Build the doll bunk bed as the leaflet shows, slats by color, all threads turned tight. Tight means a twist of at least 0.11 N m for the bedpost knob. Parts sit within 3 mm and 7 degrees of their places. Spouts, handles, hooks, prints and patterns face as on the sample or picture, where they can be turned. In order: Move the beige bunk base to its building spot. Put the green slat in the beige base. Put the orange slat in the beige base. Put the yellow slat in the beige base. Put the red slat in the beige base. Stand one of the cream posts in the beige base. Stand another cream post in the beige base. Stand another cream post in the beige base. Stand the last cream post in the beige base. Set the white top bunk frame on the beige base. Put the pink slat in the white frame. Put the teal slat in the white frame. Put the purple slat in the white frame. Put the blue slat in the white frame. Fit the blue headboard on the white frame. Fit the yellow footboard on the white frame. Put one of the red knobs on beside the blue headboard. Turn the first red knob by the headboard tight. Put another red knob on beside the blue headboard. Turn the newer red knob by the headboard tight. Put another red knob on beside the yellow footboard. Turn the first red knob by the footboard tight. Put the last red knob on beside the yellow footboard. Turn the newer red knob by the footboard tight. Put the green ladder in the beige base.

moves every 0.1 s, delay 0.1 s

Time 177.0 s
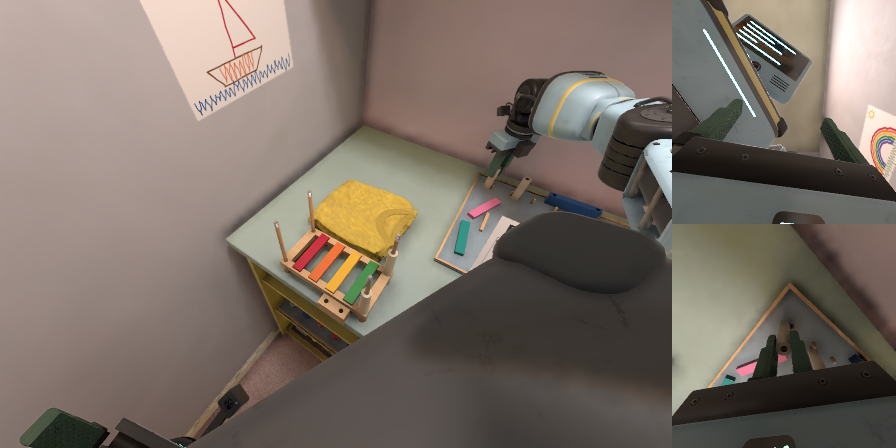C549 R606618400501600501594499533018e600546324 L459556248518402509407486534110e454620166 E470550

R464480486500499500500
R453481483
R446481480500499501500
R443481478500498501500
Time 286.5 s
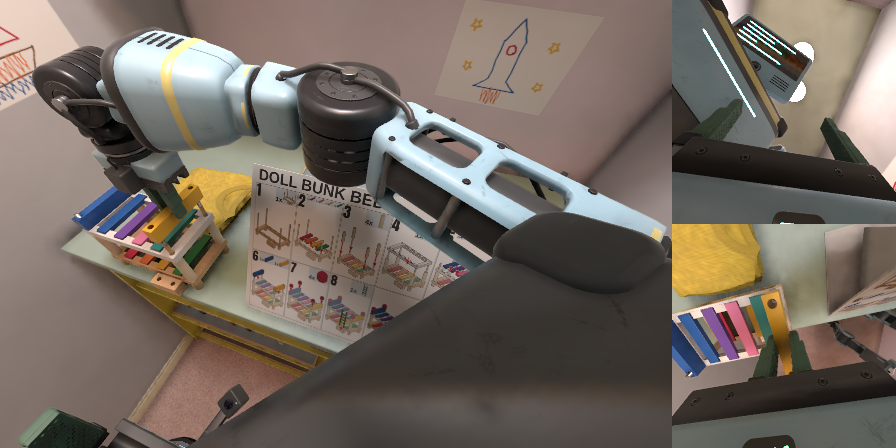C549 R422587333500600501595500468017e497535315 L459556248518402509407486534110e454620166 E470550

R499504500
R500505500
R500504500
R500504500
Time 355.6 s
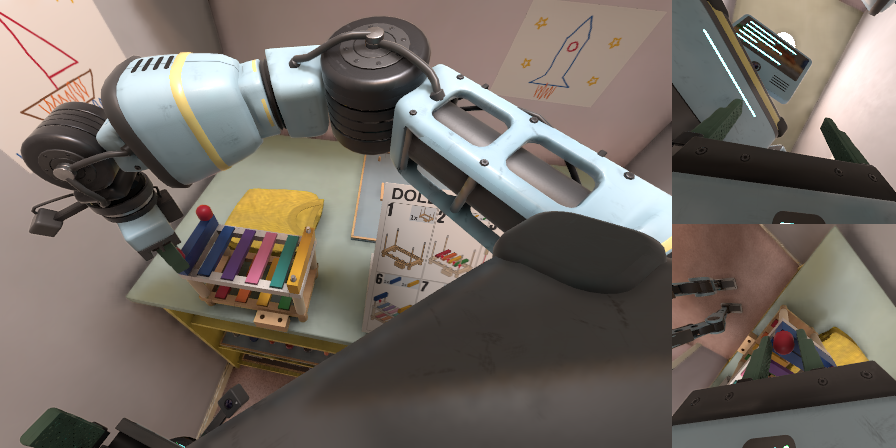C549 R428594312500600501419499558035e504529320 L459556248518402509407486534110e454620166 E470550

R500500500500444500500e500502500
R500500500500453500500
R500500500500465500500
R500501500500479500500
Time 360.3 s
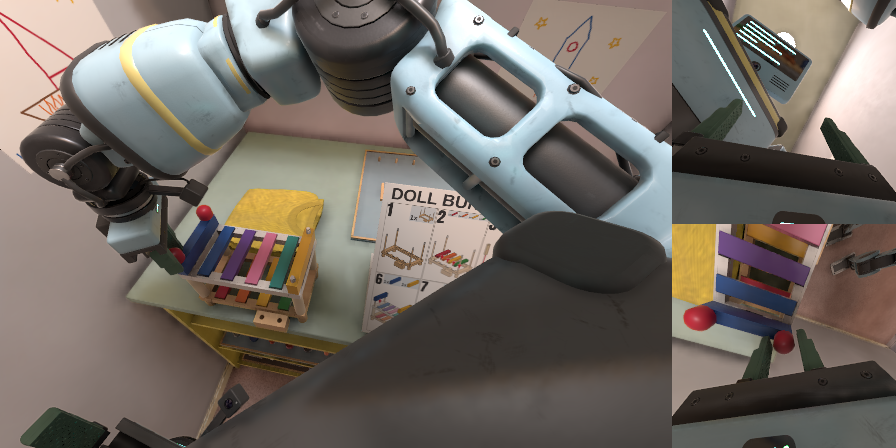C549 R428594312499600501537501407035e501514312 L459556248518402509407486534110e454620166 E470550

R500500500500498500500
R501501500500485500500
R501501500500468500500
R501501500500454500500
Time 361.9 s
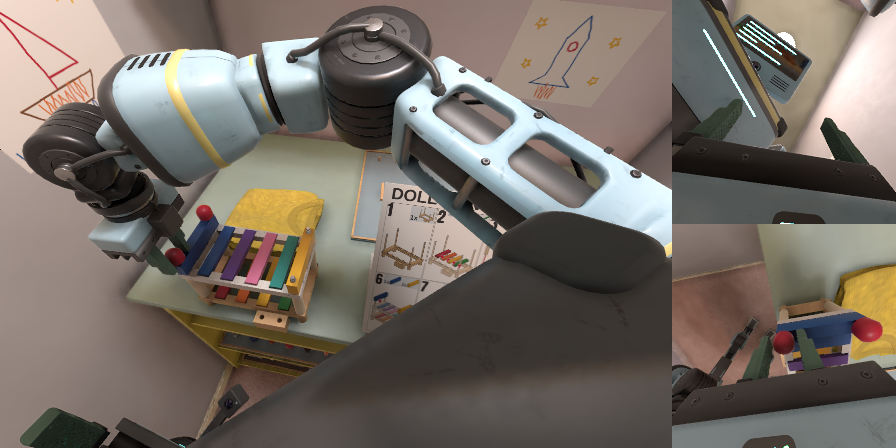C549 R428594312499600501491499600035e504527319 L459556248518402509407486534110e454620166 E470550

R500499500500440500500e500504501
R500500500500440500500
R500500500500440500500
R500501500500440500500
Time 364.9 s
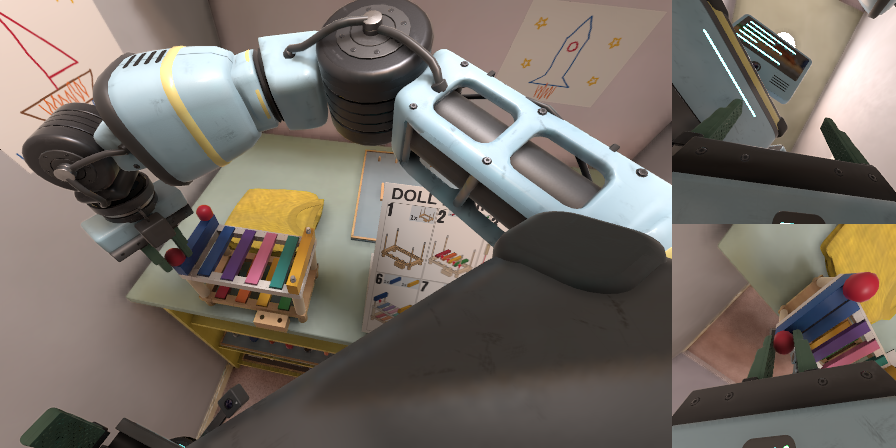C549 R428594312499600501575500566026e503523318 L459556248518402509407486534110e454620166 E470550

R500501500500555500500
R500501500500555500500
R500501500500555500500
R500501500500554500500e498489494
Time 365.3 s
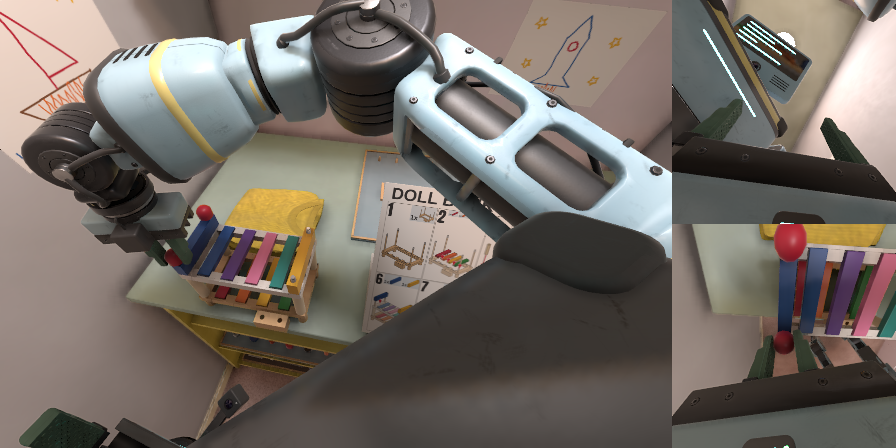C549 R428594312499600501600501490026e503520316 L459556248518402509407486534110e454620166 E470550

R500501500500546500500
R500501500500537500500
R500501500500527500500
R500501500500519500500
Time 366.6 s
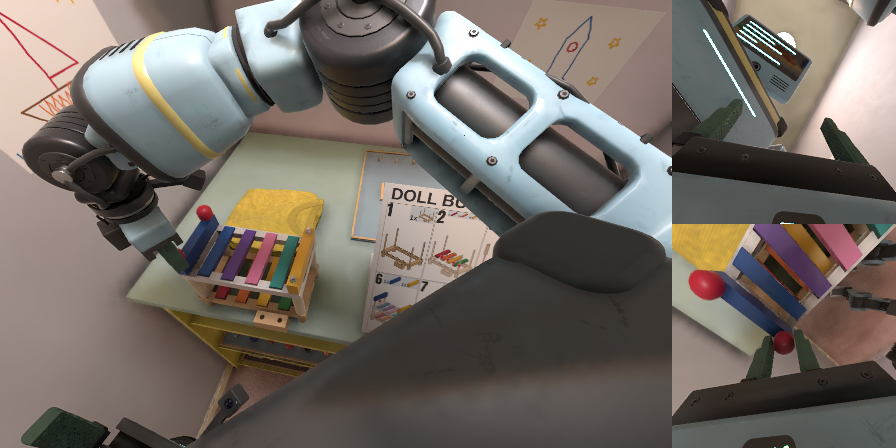C549 R428594312499600501570501429036e502517314 L459556248518402509407486534110e454620166 E470550

hold
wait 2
R501488501
R505477504
R519476513
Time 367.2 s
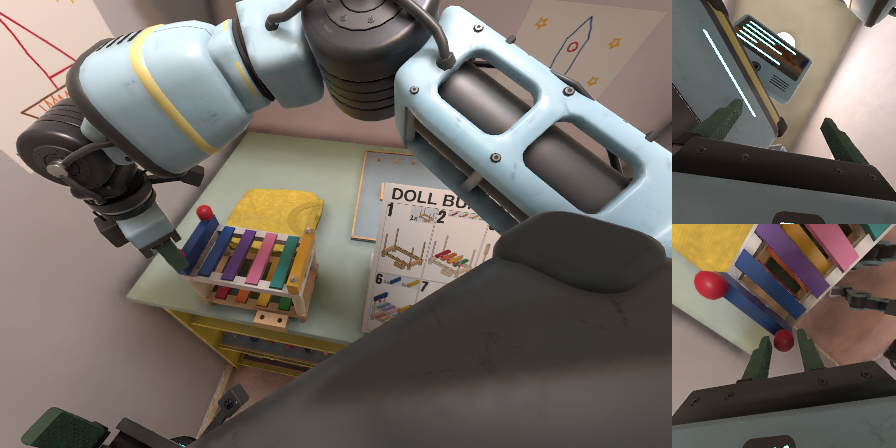C549 R429589313499600501571502429036e503514314 L459556248518402509407486534110e454620166 E470550

R534484523
R545496532
R551507536
R553511537
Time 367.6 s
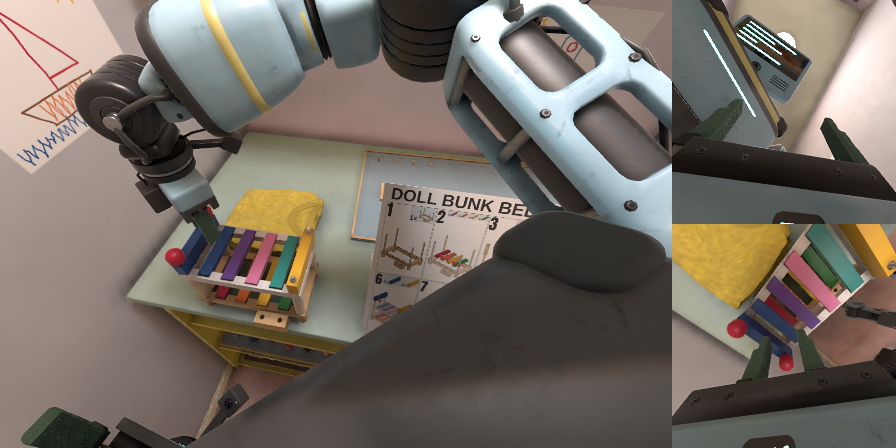C549 R446587325499600501571502429036e520509324 L459556248518402509407486534110e454620166 E470550

R554511537
R554511537e549501515
R553511537e547501511
R552511537
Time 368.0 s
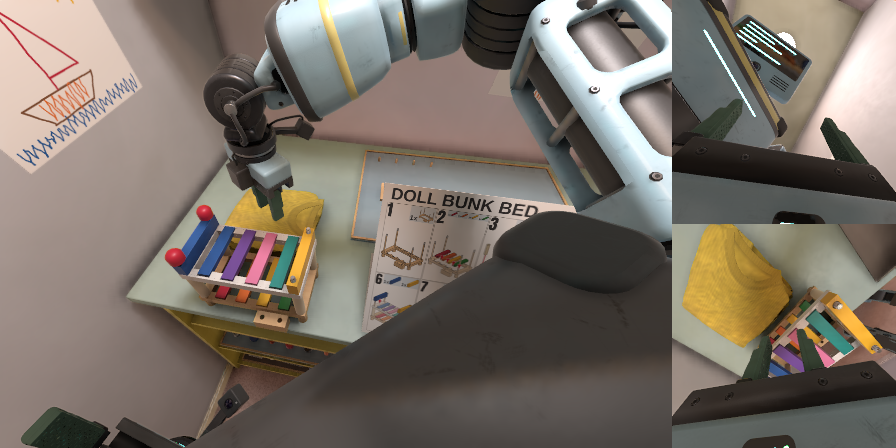C549 R469592342499600501571501429036e541510331 L459557248518402509407486534110e454621166 E470550

R550511535
R541509528e538516507
R528505519e526515505
R514503510e513508502
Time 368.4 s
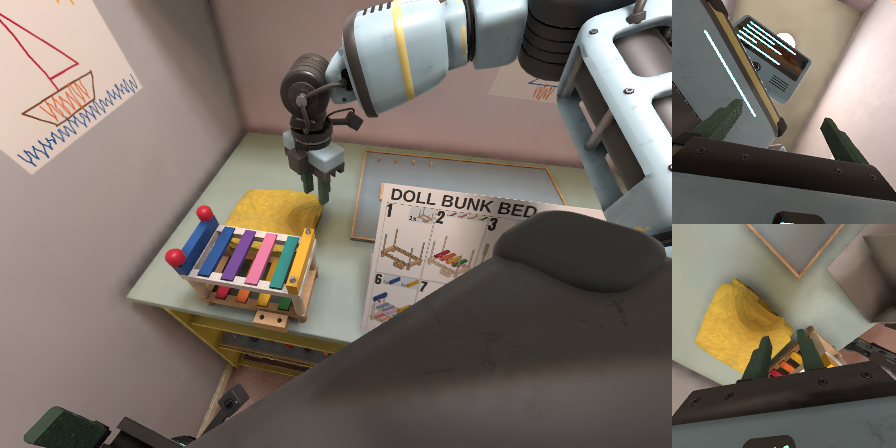C549 R487596354499600501571501429036e557516334 L459556248518402509407486534110e454620166 E470550

hold
hold
hold
B500499499
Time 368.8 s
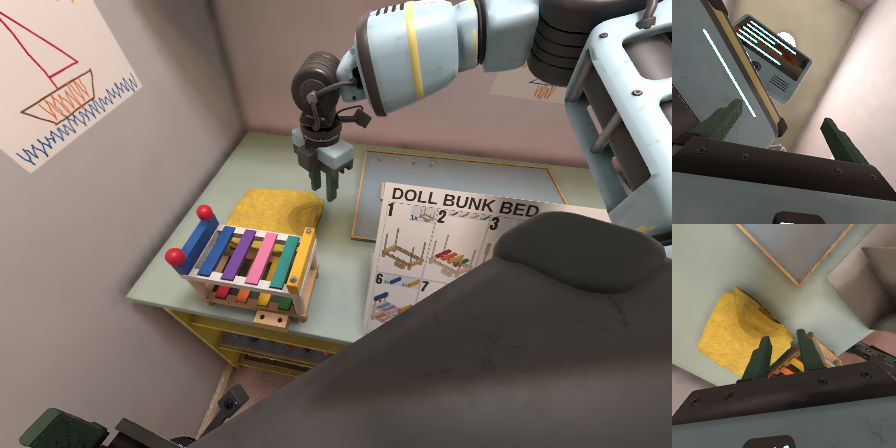C549 R488595354499600501571501429036e559516334 L459556248518402509407486534110e454620166 E470550

B499496493
B497489480
B495481466
B493474456
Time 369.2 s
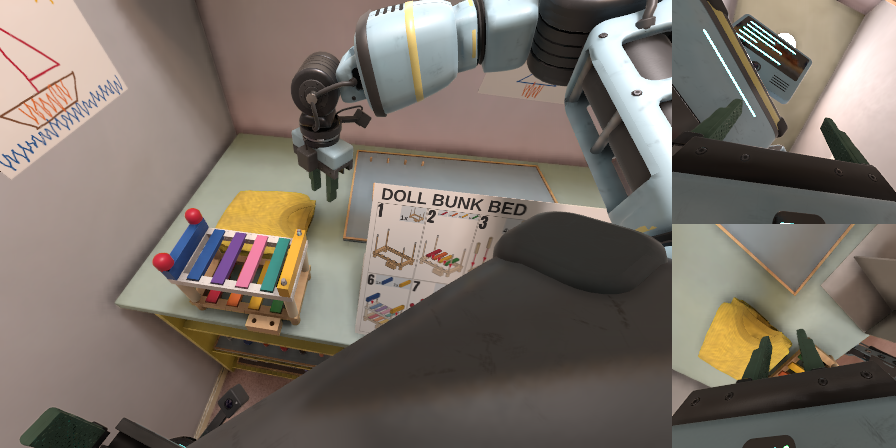C549 R489595354500600501571501429036e559516334 L459556248518402509407486534110e455620167 E470550

B492470450
B491469447
B492471450
B493475457
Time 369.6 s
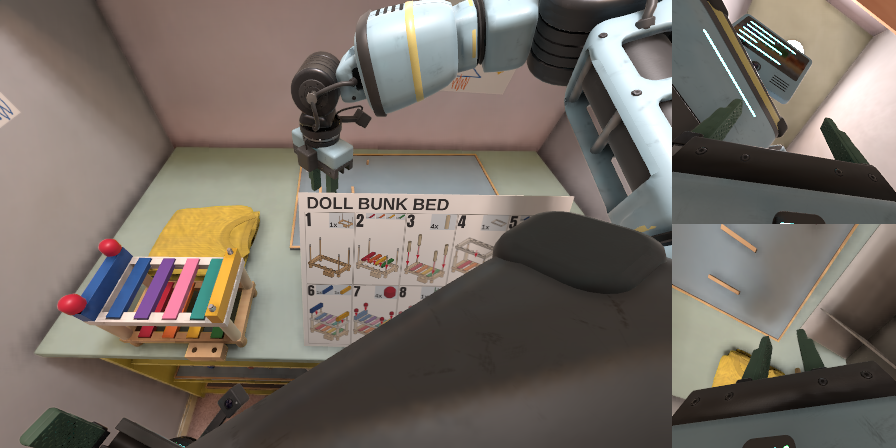C550 R488595354499600501571501429036e558516334 L459556248518402509407486534110e454620166 E470550

B495481467
B497489480
hold
hold
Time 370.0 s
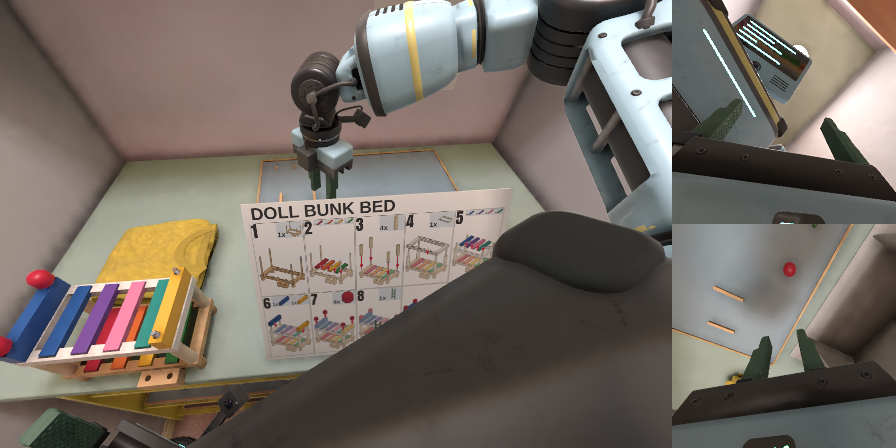C550 R488595354499600501571501429036e558516334 L459556248518402509407486533110e454620166 E470550

hold
hold
hold
hold
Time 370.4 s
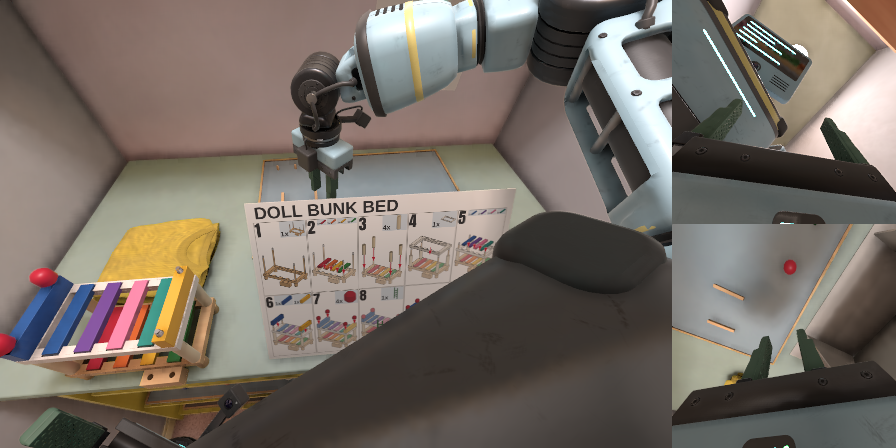C549 R488595354499600501571501429036e558516334 L459556248518402509407486534110e454620166 E470550

R500500500
hold
hold
R506505504500490500506
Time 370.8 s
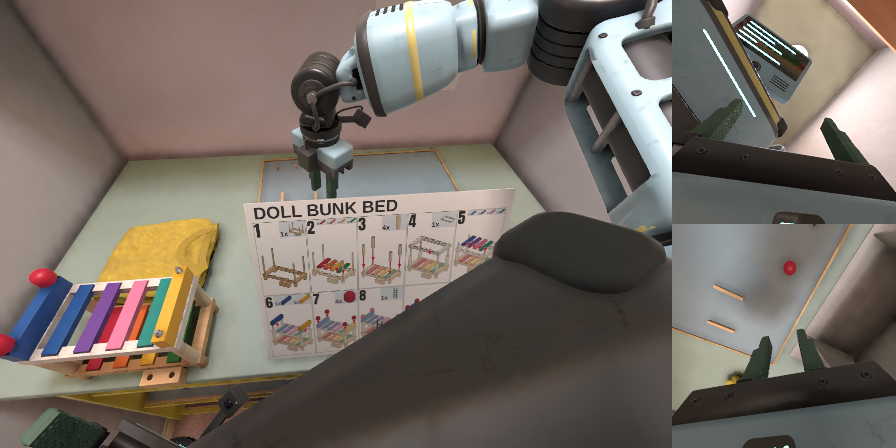C549 R488595354499600501571501429036e558516334 L459556248518402509407486534110e454620166 E470550

R513511508500479500500
R518515511500472500500
R519516512500468500500
R519517513500467500500
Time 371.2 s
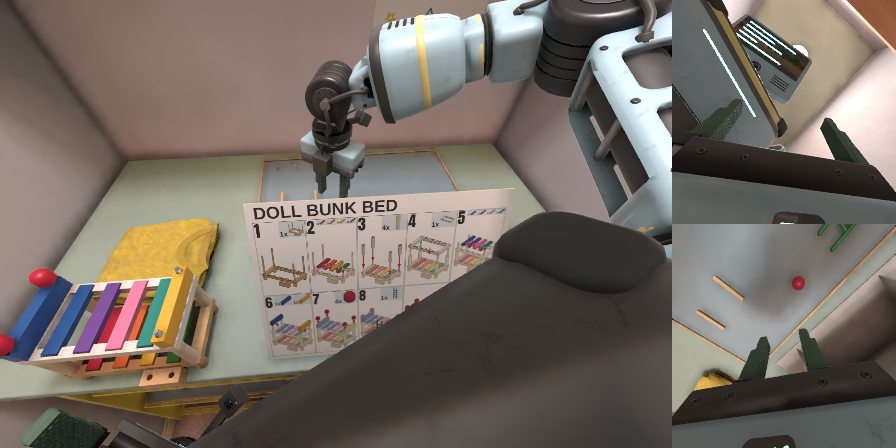C549 R495601359500600501592501461042e564521335 L459556248518402509407486534110e454620166 E470550

R519518513500467500500
R519519513500467500500e513511500
R519521512500468500500e511511500
R518527511500470500500e508514501
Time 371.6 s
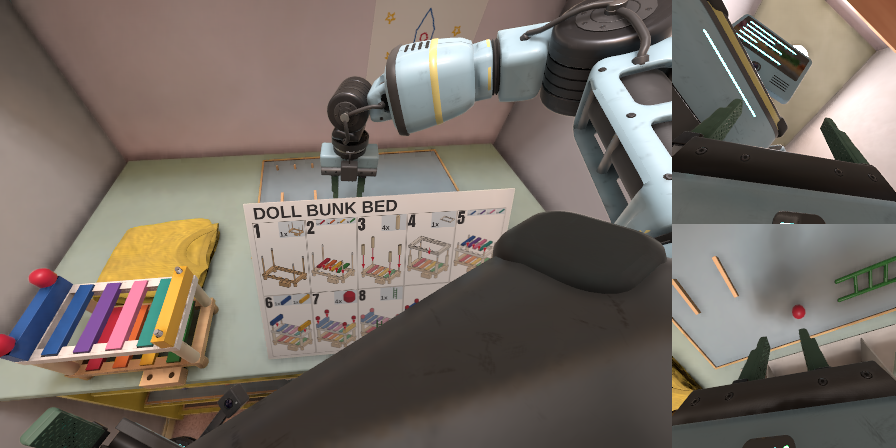C549 R503609364500600501600500509042e569526335 L459556248518402509407486534110e454620166 E470550

R516533509500475500500
R509530506501484500500
R503522503501493500500
R500512500
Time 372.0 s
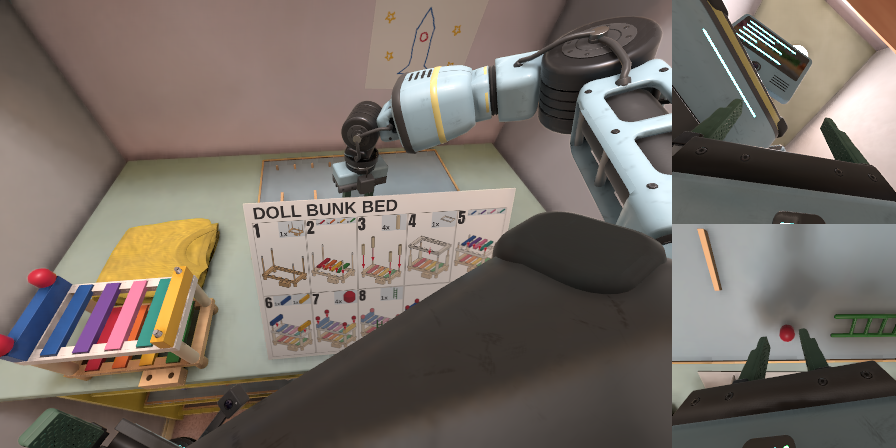C549 R508621367500600501594500534042e570533336 L459556248518402509407486534110e454620166 E470550

R500504500
hold
hold
hold
R502505495
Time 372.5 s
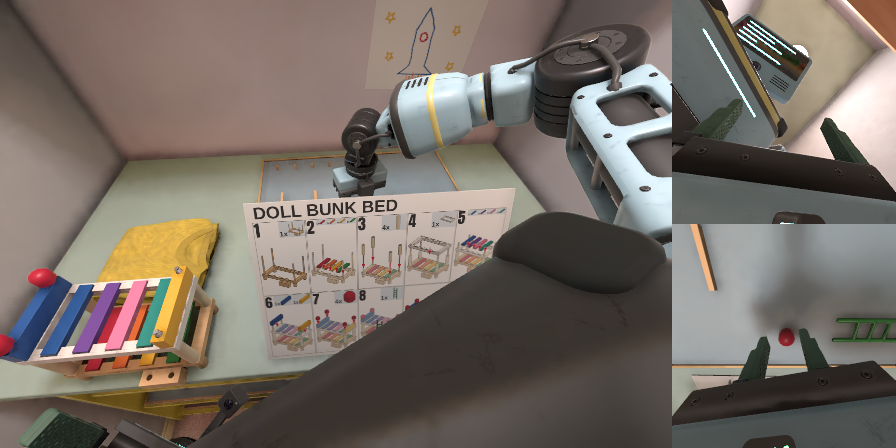C549 R508623367500600501594500534042e570533336 L459556248518402509407486534110e454620166 E470550

R504511491500501500500e508511499
R504516492
R503517496
R501516498
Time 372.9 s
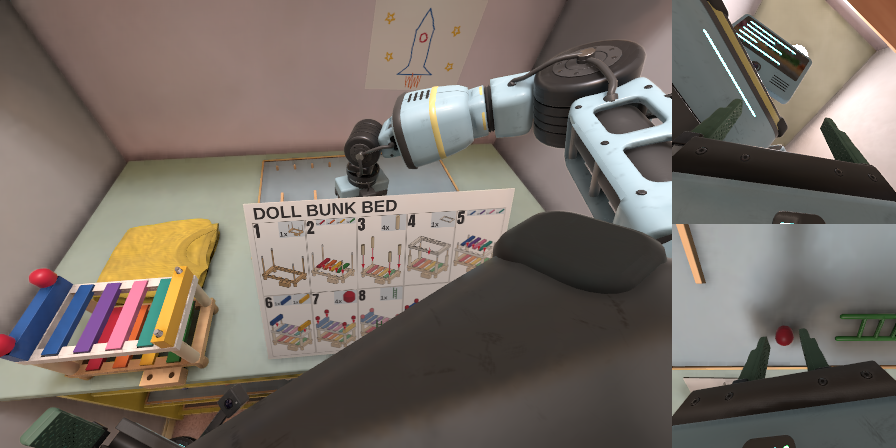C549 R509629364500600501594500533042e571538336 L459556248518402509407486534110e454620166 E470550

R500513500
R500508500
R500504500
hold
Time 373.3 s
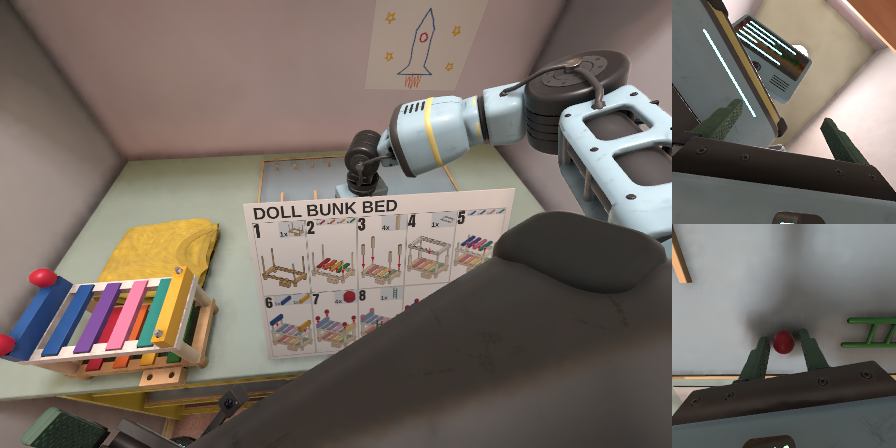C549 R509633364500600501594500533042e570540336 L459556248518402509407486534110e454620166 E470550

hold
R500500500500500500460
R500500500500500500460
R500500500500500500460
hold
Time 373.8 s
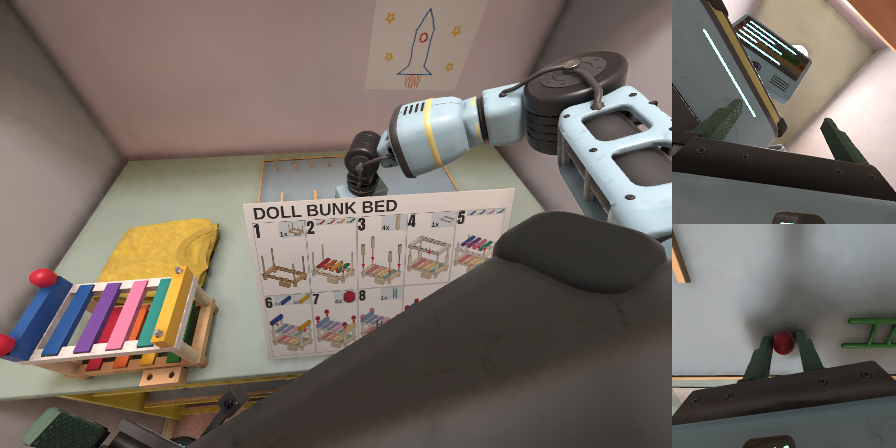C549 R509633364500600501594499533026e570540336 L459556248518402509407486534110e454620166 E470550

hold
hold
R500486500
R498470499500497500500
R492455497500489500500
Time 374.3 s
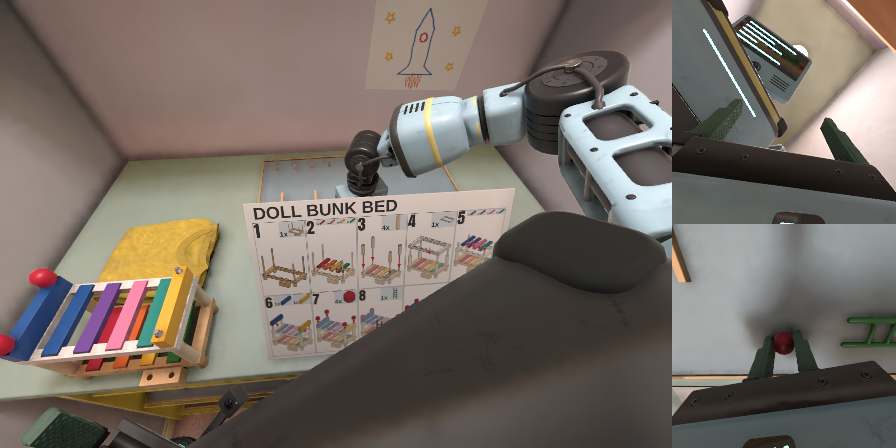C549 R509629364500600501594500533026e572537336 L459556248518402509407486534110e454620166 E470550

R485449493500479500500
R477453491500470500500
R472465489499464499500e483482501
R471476489499462499500
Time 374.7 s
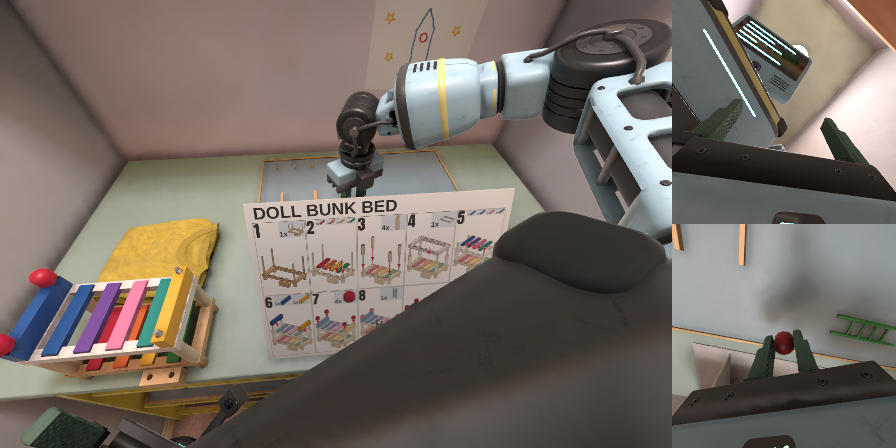C549 R502609361500600501577500564026e569529336 L459556248518402509407486534110e454621166 E470550

R470481489500461500500
R471486489500461500500
R471490489500461500500
R471492488500461500500e476497501
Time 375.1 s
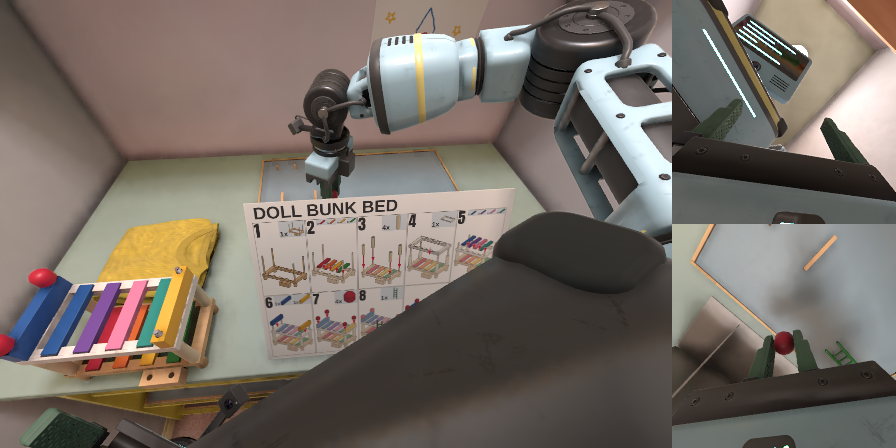C549 R489601356500600501529499596026e559527336 L459556248518402509407486534110e454620166 E470550

R471491488500461500500e475496500
R472491487500461500500e477497499
R472491486500461500500
R473492486500461500500
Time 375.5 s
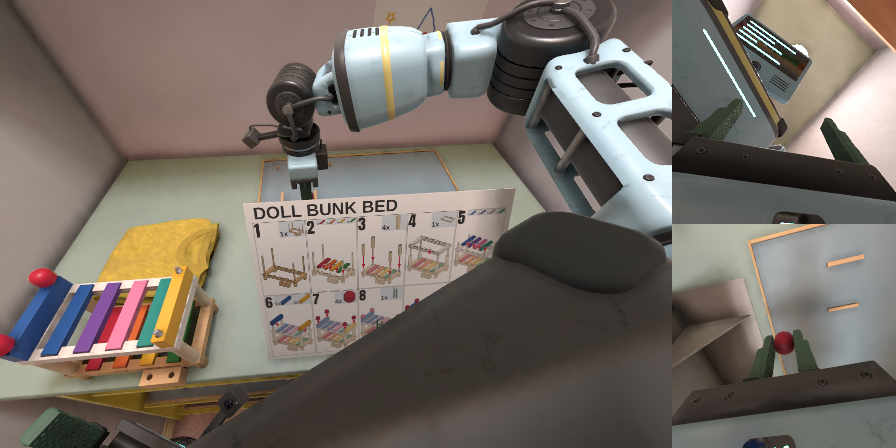C549 R476598351500600501472499596026e549526336 L459556248518402509407486534110e454620167 E470550

R474493485499461500500
R475491484500461500500
R475491482500461500500
R475491482500461500500e478496495
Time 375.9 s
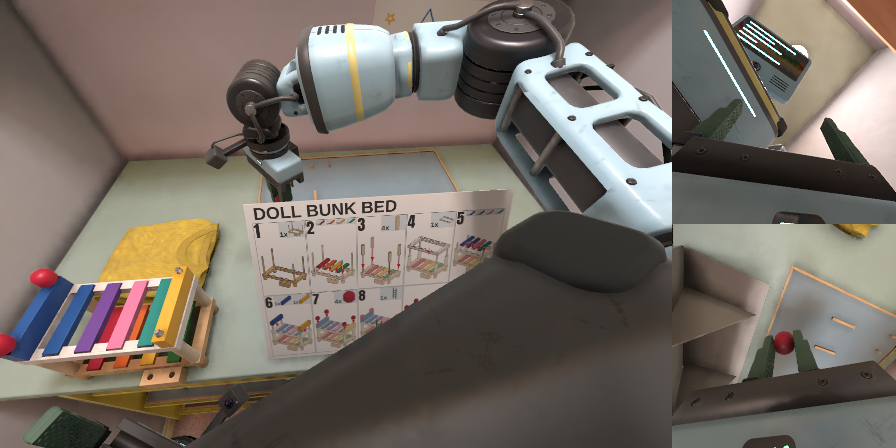C549 R465594344500600501423499564026e539526335 L459557248518402509407486534110e454621166 E470550

R476492481500461500500
R477491480500460500500
R478491479499460500500
R478491479499461500500
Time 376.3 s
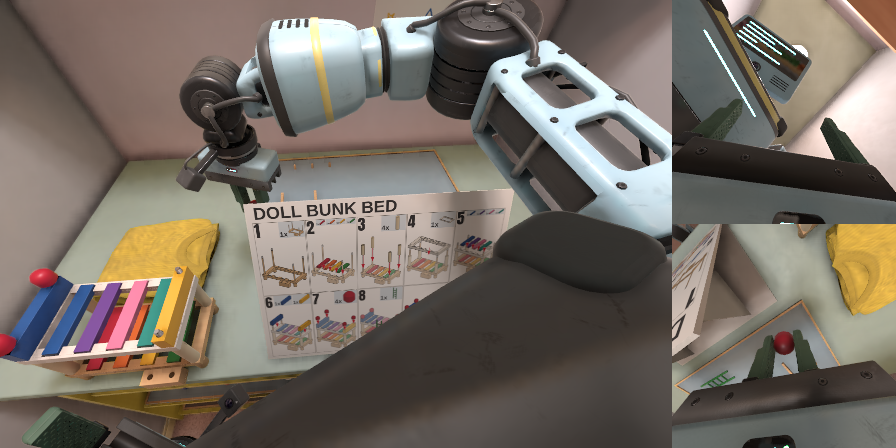C549 R455590335500600501401500511026e530526333 L459556248518402509407486534110e454621166 E470550

R478492477500461500500
R479491477500461500500
R480491476500461500500e480496491
R480491476500461501500
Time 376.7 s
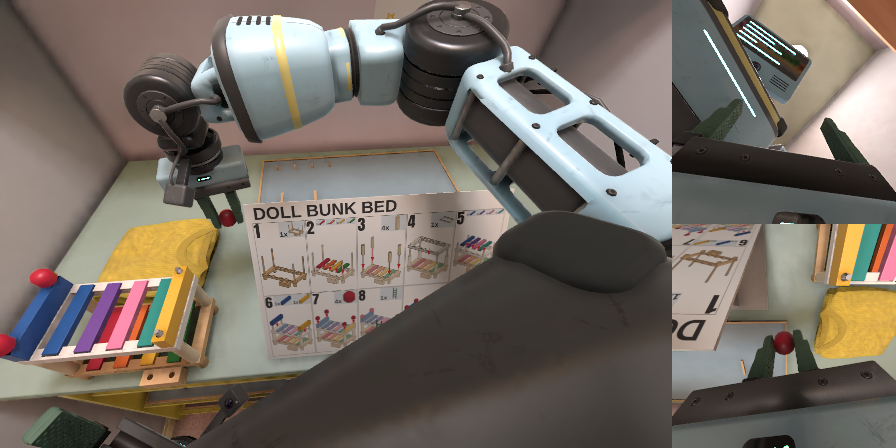C549 R446586326500600501411501454026e521525329 L459556248518402509407486534110e454621166 E470550

R480492476500461500500
R480492476500461500500
R480493476500461500500
R481500477500462500500
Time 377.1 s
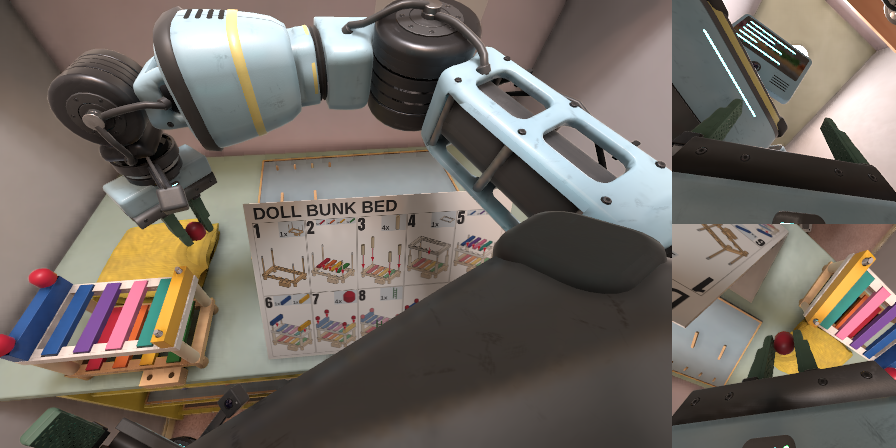C549 R437583315500600501451501413026e512525324 L459556248518402509407486534110e454620166 E470550

R482509479500466500500
R488517487500478500500
R495521494500489500500
R499514498
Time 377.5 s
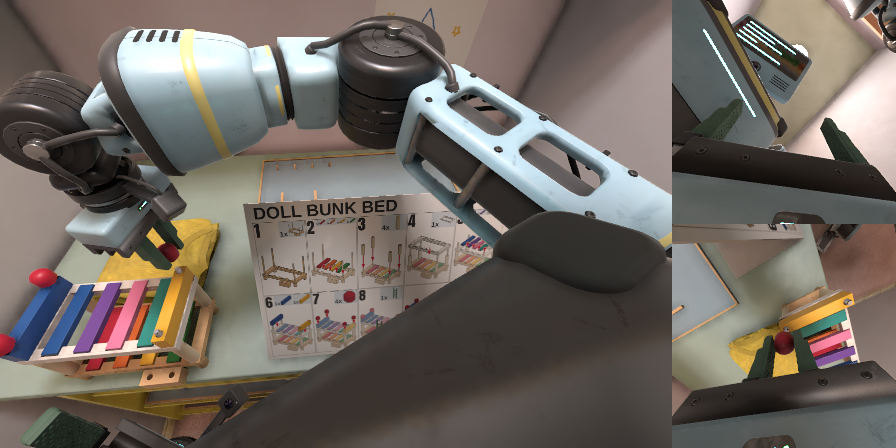C549 R431587308500600501490501400026e506530321 L459556248518402509407486534110e454620166 E470550

R500505499
hold
hold
hold
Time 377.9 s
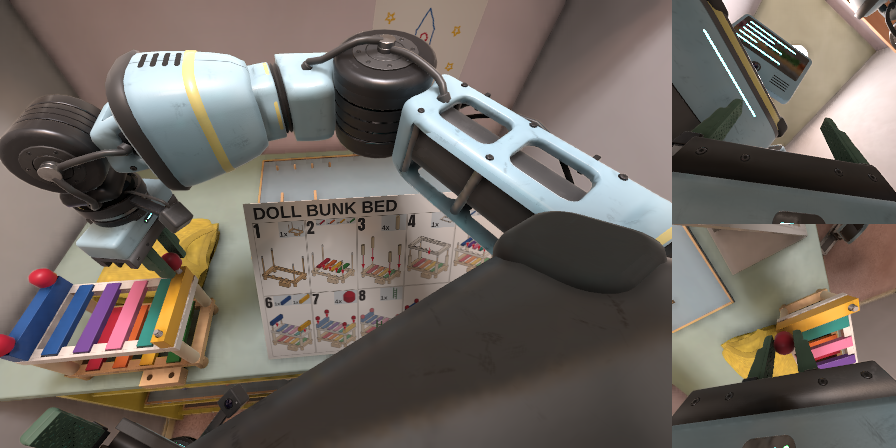C549 R431590307500600501492501400026e506530321 L459556248518402509407486534110e454620166 E470550

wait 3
R500501501
R500503501
R500505500499500501500
R500505500
